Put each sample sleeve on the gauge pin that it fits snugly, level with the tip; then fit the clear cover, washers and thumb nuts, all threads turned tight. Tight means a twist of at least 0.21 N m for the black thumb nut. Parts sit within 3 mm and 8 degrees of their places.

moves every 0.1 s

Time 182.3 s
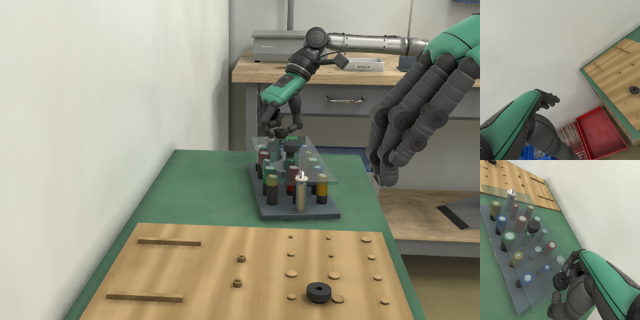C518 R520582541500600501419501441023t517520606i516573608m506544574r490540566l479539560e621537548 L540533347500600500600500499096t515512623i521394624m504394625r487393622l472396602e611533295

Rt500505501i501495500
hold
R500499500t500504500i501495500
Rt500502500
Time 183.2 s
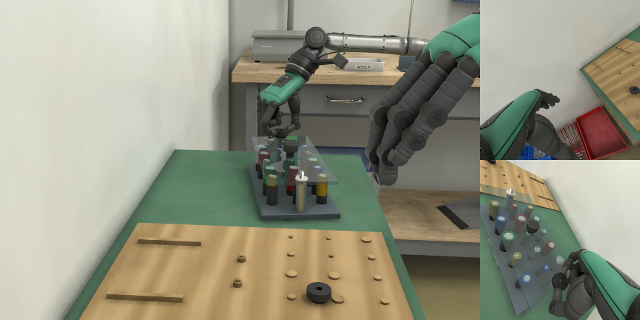C518 R520582541500600501419501442015t517525606i518567607m506544571r490540563l479539557e620537548 L540533347500600500600500499096t515512623i521394624m504394625r487393622l472396602e611533295

R501499499500510500500m500500497l501501498
R501499500500516500500m500500497r500500497l500500498
R500499500500519501500t502517493m500500497r500500497l500500498
R500499500500519501500
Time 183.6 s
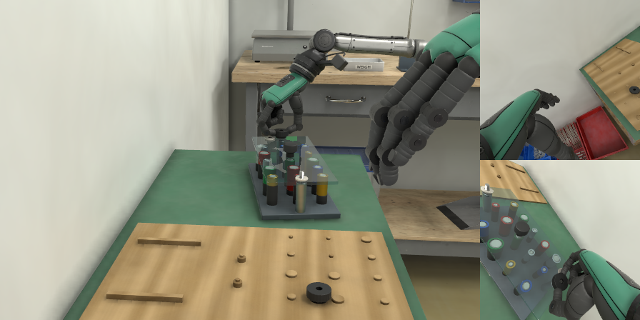C518 R520582541500600501407501463015t517526607i517567608m506544567r490540559l479540554e624538549 L540533347500600500600500499096t515512623i521394624m504394625r487393622l472396602e611533295

R501499500500519501500m500500497r500501497l500501498
R500499500499515500500
R500499500499508500500
Rm500501498r500501499l500501499
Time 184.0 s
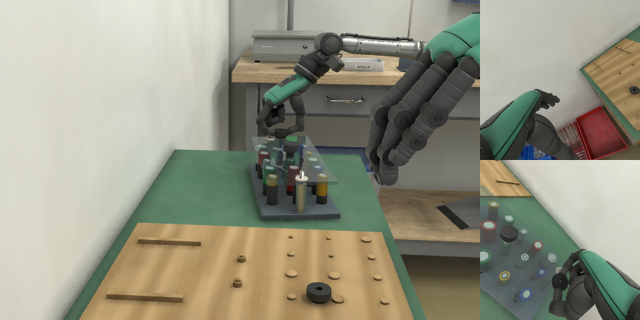C518 R520582541501600500402500480015t517526607i517567608m506544564r490541557l478541552e627539549 L540533347500600500600500499096t515512623i521394624m504394625r487393622l472396602e611533295

hold
hold
R500499500500509500500r499501499l500500499
R501499500500519500500
R501499499500523501500
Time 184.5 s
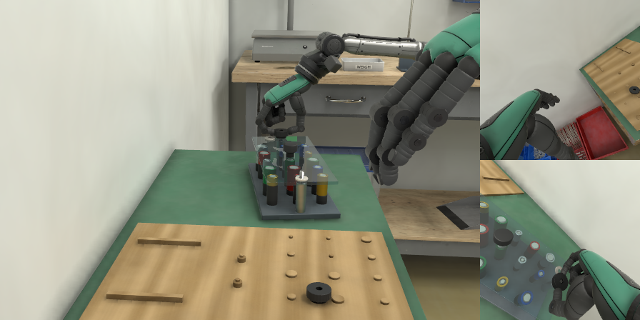C518 R520582541501600500400501493015t517526607i517567608m506545563r490542556l478542551e628540549 L540533347500600500600500499096t515512623i521394624m504394625r487393622l472396602e611533295

R501498499500523501500
R501498499500523500500
R501498499500524500500
R501498499500524500500
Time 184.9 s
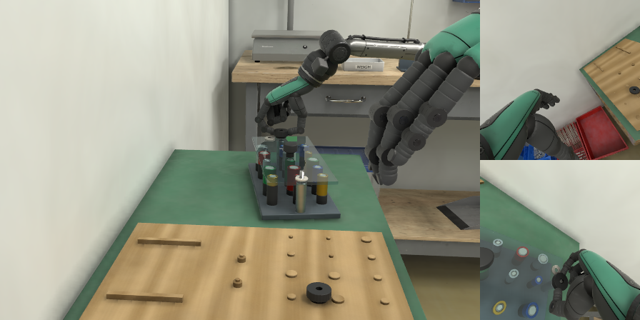C518 R521582542500600500404501528015t517526607i517567608m506545563r490542556l478542551e628540549 L540533347500600500600500499096t515512623i521394624m504394625r487393622l472396602e611533295

R501498499500523500500
R501498499500523500500
R501498499500522500500
R501498499501514500500
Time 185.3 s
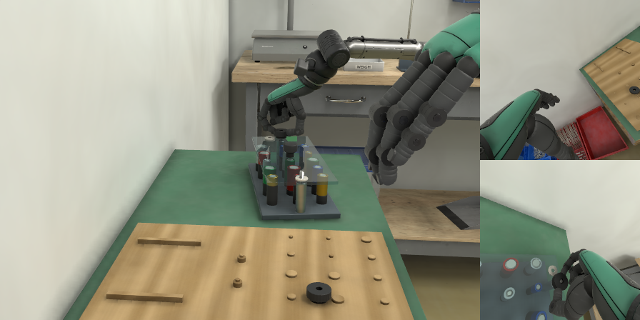C518 R521582542501600500416501555015t517526607i517567608m506545563r490542556l478542551e624538549 L540533347500600500600500499096t515512623i521394624m504394625r487393622l472396602e611533295

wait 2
Rt502512495i503486493r500501500
Rt501504499i501495498
Rt500499500i500501500r500499500
Rt499498500r500499500
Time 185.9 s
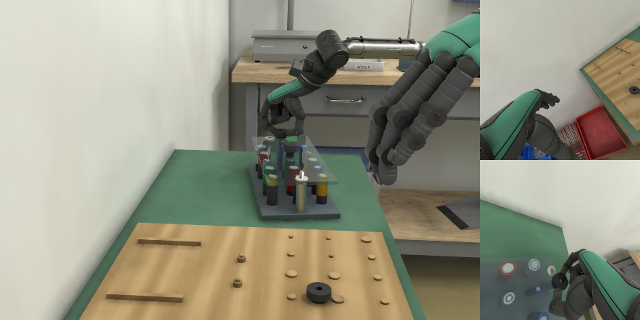C518 R521582542501600500421500562016t517525607i517568609m506545563r490543556l478542551e623538549 L540533347500600500600500499096t515512623i521394624m504394625r487393622l472396602e611533295

Rt499498500i499502500
Rt499497500i499502499
Rt500496500i500504499m500500502r500500501l500499501
R500500500t500498500m500499506r500498503
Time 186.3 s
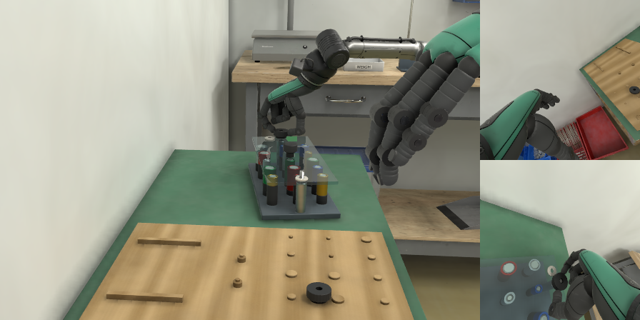C518 R521581541501600501421500561021t516522607i517572608m506545563r490542556l478541551e623538548 L540533347500600500600500499096t515512623i521394624m504394625r487393622l472396602e611533295

Rm500498507r500499506l500499504
Rm500499507r500499504l501499503
R500500500500497500500i500499500m500500505r500501505l501499506
R500500500499482500500m500501504r500501504
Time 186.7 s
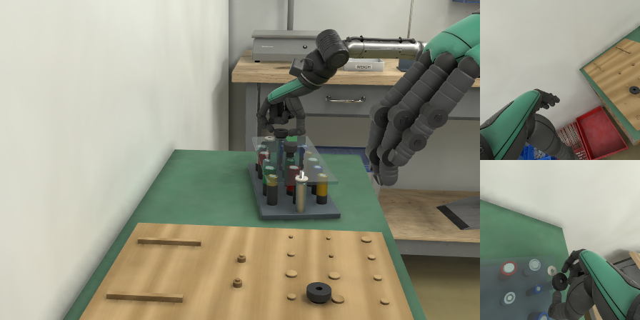C518 R521581541501600501420500560022t516521607i517574608m506543572r490540562l478540555e624538549 L540533347500600500600500499096t515512623i521394624m504394625r487393622l472396602e611533295

R500500501499466500500l501499504
R500500501500458500500r500500502l500500502
R500500501500457500500
R499499501500457500500r500499501l500500501
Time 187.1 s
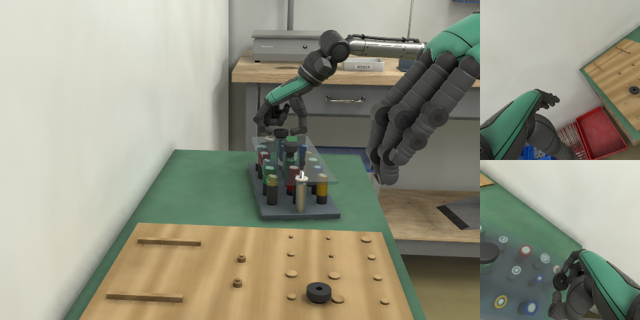C518 R521582541501600500400501508022t516521607i517573608m506544574r490541565l478539559e628539549 L540533347500600500600500499096t515512623i521394624m504394625r487393622l472396602e611533295

R499499501500457500500
R499500500500456500500
R499500500500459500500
R499500500499474500500
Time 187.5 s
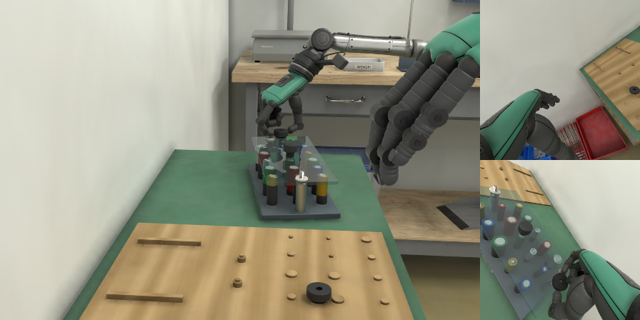C518 R520582541501600501415501448022t516521607i517573608m506544574r490540566l478539560e622538548 L540533347500600500600500499096t515512623i521394624m504394625r487393622l472396602e611533295

hold
R501499500500498500500
hold
hold
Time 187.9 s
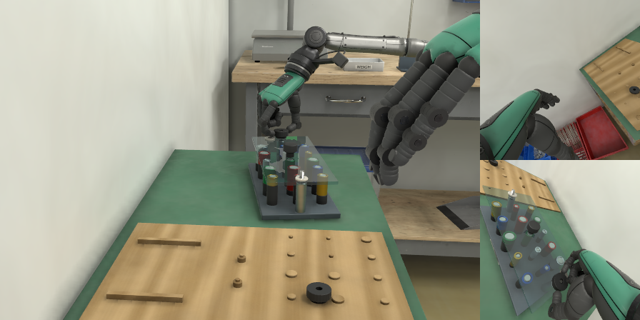C518 R520581541501600500420501440022t516521607i517573608m506544574r490540566l478539560e620537548 L540533347500600500600500499096t515512623i521394624m504394625r487393622l472396602e611533295

Rt501503500i500497500
Rt501505500i500495500
Ri501495500
Rt500502500i500495500
Rt500501499i501497499
Rt501507497i502491496m500500498r500500498l501500498
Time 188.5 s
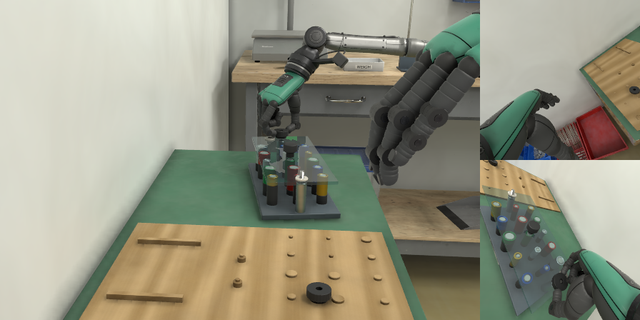C518 R520581541501600500420501441016t517525607i518567608m506544574r490540566l479539559e620537548 L540533347500600500600500499096t515512623i521394624m504394625r487393622l472396602e611533295

Rt501514494i503486492m500500497r500500497
Rt501516494i502485492m500500497r500500497l501501497
Rt502517493i503483492m500500497r500500497
Rm500500497r500500497l501500497
Rm500500497r500500497l500500498
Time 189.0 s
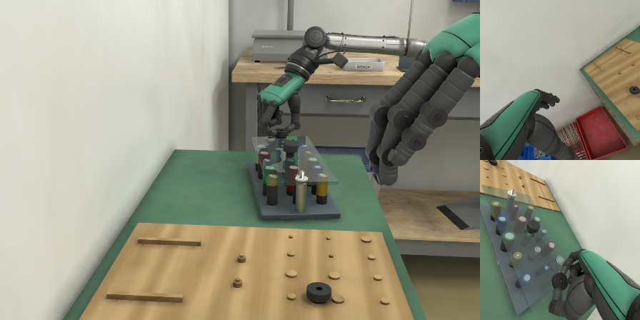C518 R520581541501600500419501441015t517526607i518567608m506544569r490540561l479540555e620537548 L540533347500600500600500499096t515512623i521394624m504394625r487393622l472396602e611533295

Rm500500497r500500497l500500498
Rm500500497r500501497l500500498
hold
R501499499500502500500m500500497r500501498l500501498
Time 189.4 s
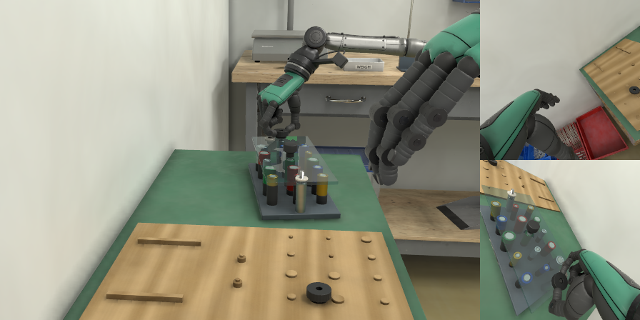C518 R520581541501600500419500441015t517526607i519567608m506544566r490541558l479540553e620537548 L540533347500600500600500499096t515512623i521394624m504394625r487393622l472396602e611533295

R501499499500508500500
R501499499500514500500
R501499499500518501500m500501499r500501499l500501499
R501499499500519501500
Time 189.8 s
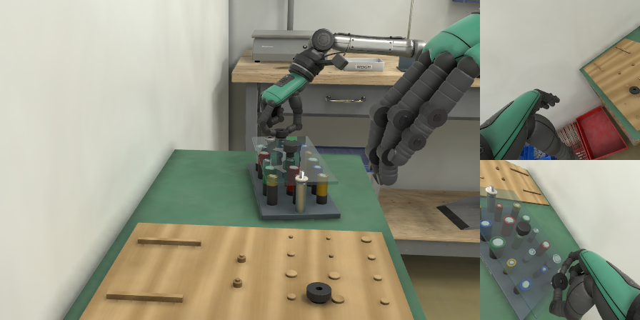C518 R520581541500600500409500459015t516526607i519567608m506545563r490542557l478541552e624538549 L540533347500600500600500499096t515512623i521394624m504394625r487393622l472396602e611533295

R501499499500519500500
R501498499500517500500r499501499
R500498499500511500500
hold
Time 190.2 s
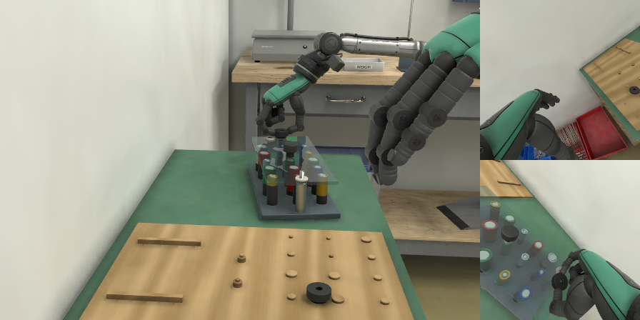C518 R520582541501600500402501478016t516526607i519567608m506545563r490543556l478541551e627539549 L540533347500600500600500499096t515512623i521394624m504394625r487393622l472396602e611533295

hold
hold
R501499499501510500500
R501499499501520500500
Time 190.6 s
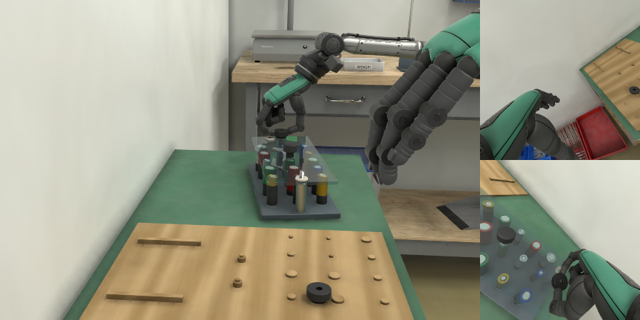C518 R520582542501600500401501488016t516526607i519567608m506545563r490543556l478541551e628539549 L540533347500600500600500499096t515512623i521394624m504394625r487393622l472396602e611533295

R501498499500523501500
R501498499500523501500
R501498499500524500500t504517493
R501498499500524500500
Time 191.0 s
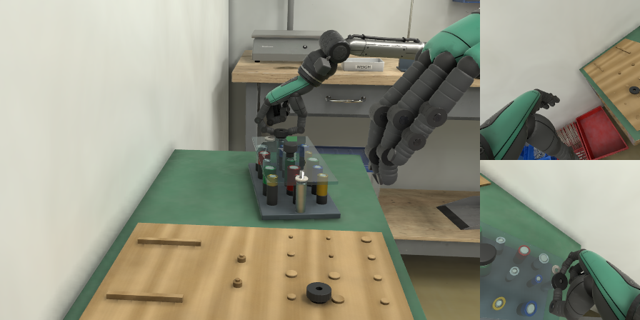C518 R521582542501600500403501523016t517526607i519567608m506545563r490543556l478541551e629539549 L540533347500600500600500499096t515512623i521394624m504394625r487393622l472396602e611533295

R501498498500524500500
R501498498500524500500
R501498498500524500500
R501498498501522501500
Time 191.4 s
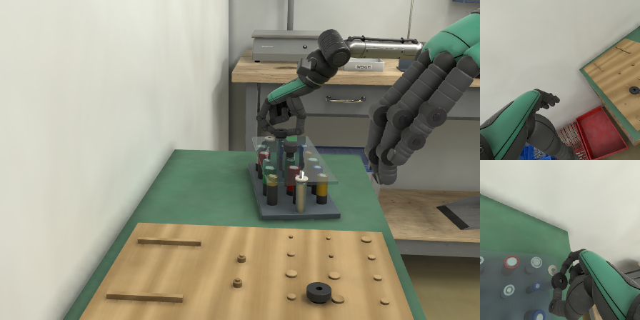C518 R521582542501600500416501555015t517526607i519567608m506545563r490543556l478541551e626539549 L540533347500600499600500499096t515512623i521394624m504394625r487393622l472396602e611533295

R500498498501514501500
hold
hold
Rt503513495i501486493
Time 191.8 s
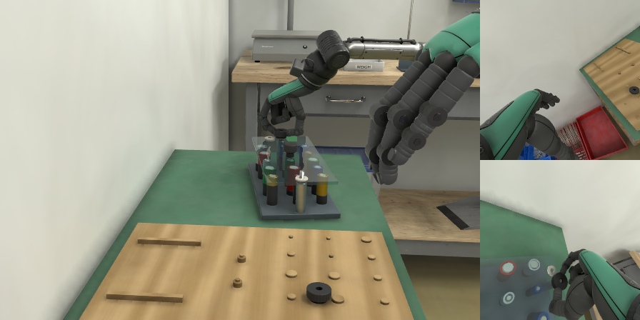C518 R521582542500600500421500561015t517526607i519568608m506545563r490543556l478541551e624538549 L540533347500600500600500499096t515512623i521394624m504394625r487393622l472396602e611533295

Rt501504499i500495498
R500498499500500500500t500499500i500501500
Rt500498500
Rt500498500i501502500
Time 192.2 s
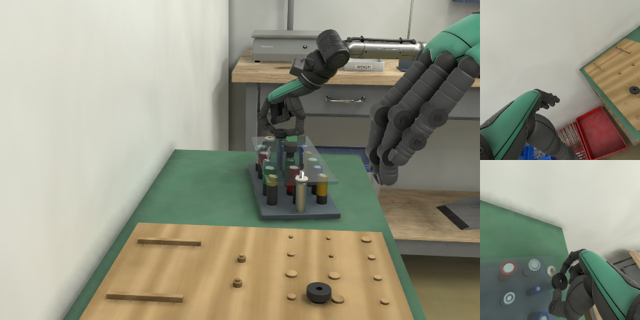C518 R521581541500600500421500561018t517524607i518569609m506545563r490543556l478541551e624538549 L540533347500600500600500499096t515512623i521394624m504394625r487393622l472396602e611533295

Rt499497500i500502500
Rt499496500i499505500m500499502r500499501l500499501
Rt500498499i499503499m500499505r501497503l500499504
Ri499502499m500498507r500498506l500499503
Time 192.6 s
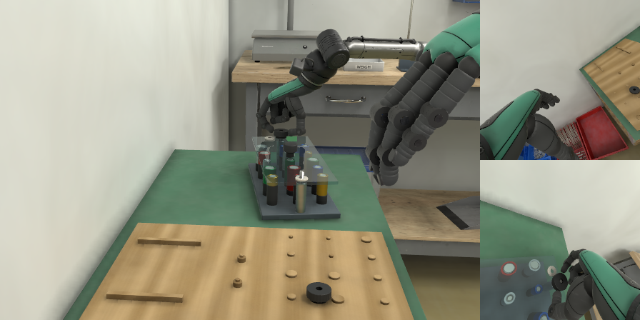C518 R521581541500600500421500561023t517521606i518573608m506544566r490540558l478540554e624538549 L540533347500600500600500499096t515512623i521394624m504394625r487393622l472396602e611533295

Ri499500499m500499507r500499504l501498504
R500500500500497500500m500500506r500500503l501498503
R500500500500482499500r500500502l501499503
R500500500500466499500r500500502
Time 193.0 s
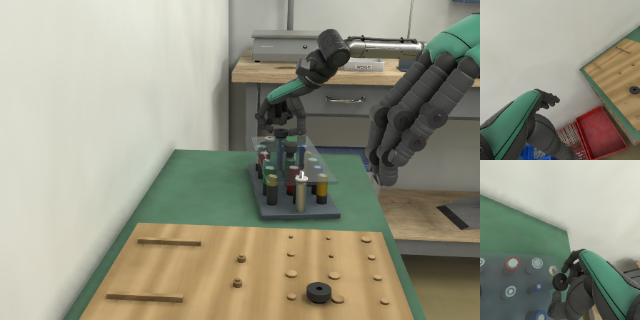C518 R521582541501600500411501546022t517521606i517573608m506543573r490540563l479539557e625539549 L540533347500600500600500499096t515512623i521394624m504394625r487393622l472396602e611533295

R500500501500458500500m500500501r500500502l501500502
R500499501500457500500r500500502l500500502
R499500501500457500500r500500502
R499500501499457500500r500500502
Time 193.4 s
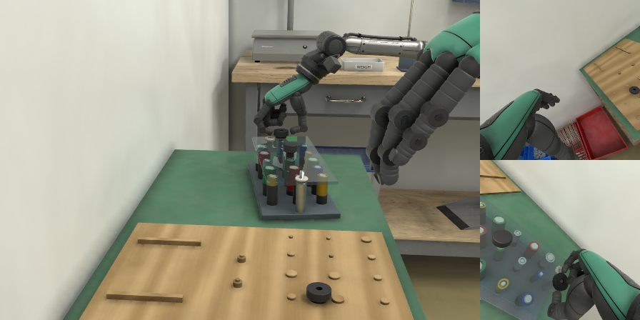C518 R520582541501600501401501484022t517521606i517573608m506543574r490540565l478539559e628539549 L540533347500600500600500499096t515512623i521394624m504394625r487393622l472396602e611533295

R499500501499457500500
R499500500500459500500
R499499499500474500500
R500499499500490500500
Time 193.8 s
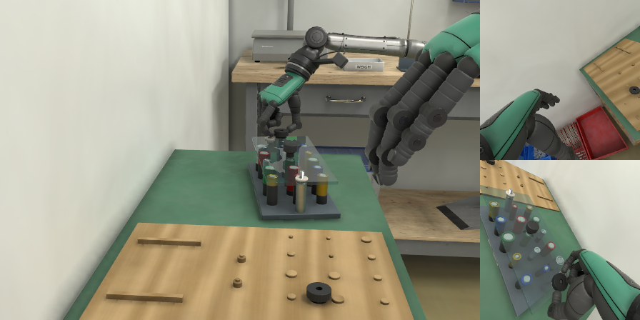C518 R520581541501600500419501441022t517521606i517573608m506543574r490540566l478539560e620538548 L540533347500600500600500499096t515512623i521394624m504394625r487393622l472396602e611533295

hold
hold
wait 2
Rt500505500i500495500
hold
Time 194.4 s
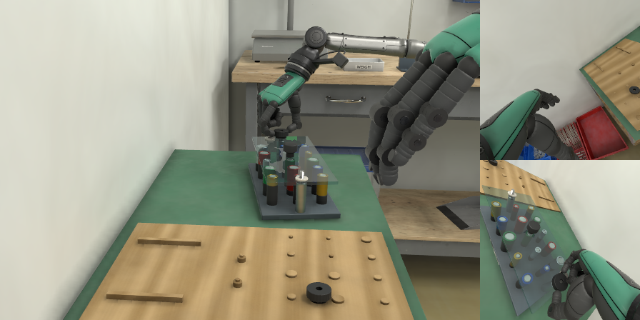C518 R520581541501600500419501441021t517522606i517572608m506543574r490540566l478539560e620538548 L540533347500600500600500499096t515512623i521394624m504394625r487393622l472396602e611533295

Ri500495500
Rt500498500i501495500
Rt500500499i501497499
Rt500507497i501492496m500500498r500500498l501501498
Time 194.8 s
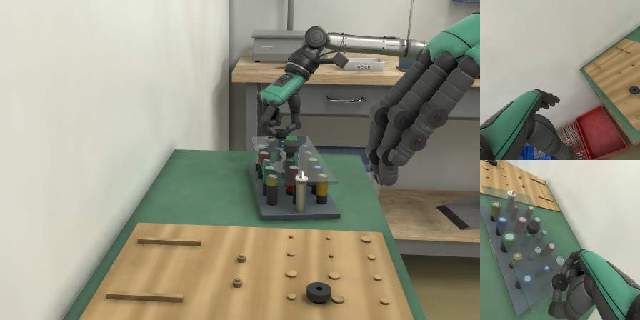C518 R520581541501600500419501441017t517523606i518567608m506543574r490540566l478539560e620538548 L540533347500600500600500499096t515512623i521394624m504394625r487393622l472396602e611533295

Rt501515495i502487493m500500497r500500497
Rt501516495i502486493m500500497l501500497
R500499500500504500500t502517494i503484492m500500497r500500497l501500497
R500499500500511501500i503483492m500500497r500500497
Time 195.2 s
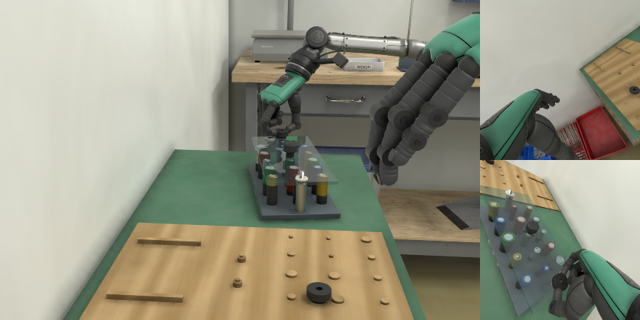C518 R520581541501600500418501442015t517525606i517567607m506543571r490540563l479539556e621538548 L540533347500600500600500499096t515512623i521394624m504394625r487393622l472396602e611533295

R500499500500517501500m500500497r500500497l500500498
R500499500500519501500m500500497r500500497l500500498
R500500500500519500500
R501499500500519500500m500500497r500501497l500501498
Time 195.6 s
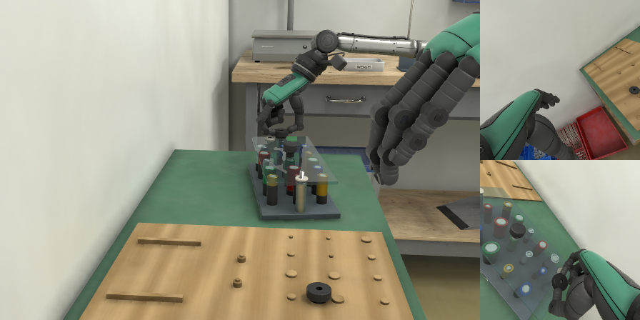C518 R520581541501600501406501466015t517525606i517567608m506544567r490540559l479539554e625539549 L540533347500600500600500499096t515512623i521394624m504394625r487393622l472396602e611533295

R500499500500514501500
R500499500500507501500m500500497l500501498
hold
Rm500501498r500501499l500501499
hold
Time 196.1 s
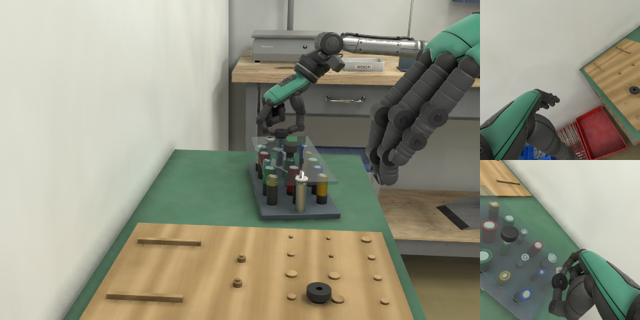C518 R520581541500600501402500479015t517525606i517567608m506544563r490541557l478541551e627539549 L540533347500600500600500499096t515512623i521394624m504394625r487393622l472396602e611533295

R500499500500505500500
R500499500500514500500m500501500r499501499
R501499500500521501500
R501499500500523501500
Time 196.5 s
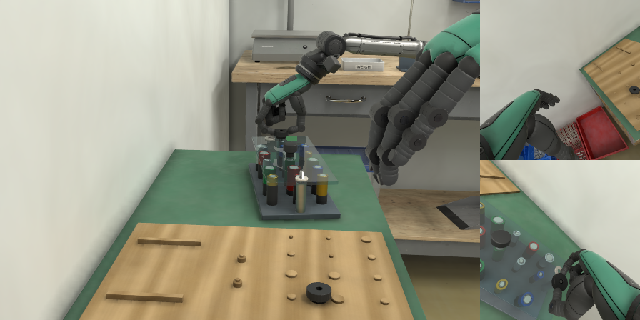C518 R520581541500600501400501497016t517525606i517567608m506545563r490542556l478541551e628539549 L540533347500600500600500499096t515512623i521394624m504394625r487393622l472396602e611533295

R501499499500523500500
R501499499500523500500
R501499499500524501500
R501499499500524501500
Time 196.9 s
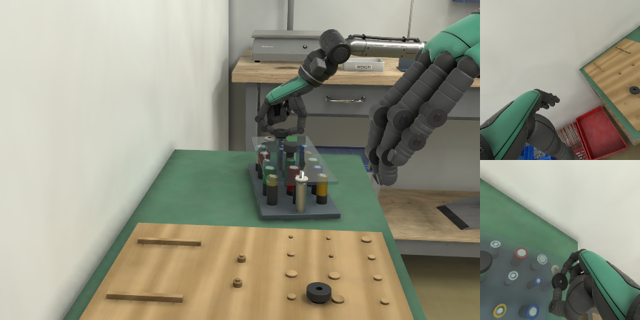C518 R521582541501600501405500531016t517526606i517567608m506545563r490542556l478541551e628539549 L540533347500600500600500499096t515512623i521394624m504394625r487393622l472396602e611533295

R501499499500523501500
R501499499499523500500
R501499499500518500500
R501499499500509500500
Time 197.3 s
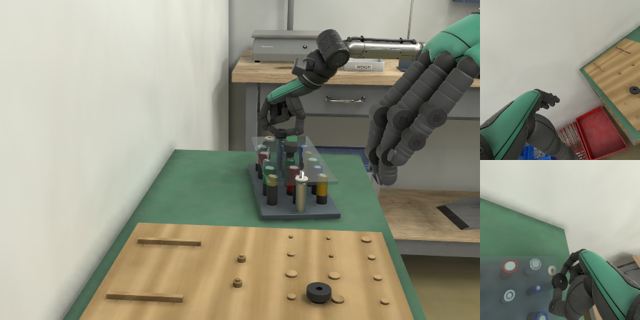C518 R521582541500600500420500559016t517526606i517568608m506545563r490542556l478541551e624539549 L540533347500600500600500499096t515512623i521394624m504394625r487393622l472396602e611533295

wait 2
Rt501512495i503486493r500501500
Rt500504499i501495498
Rt500499500i500501500r500499500
Rt500498500r500499500
Rt500497500i500502500
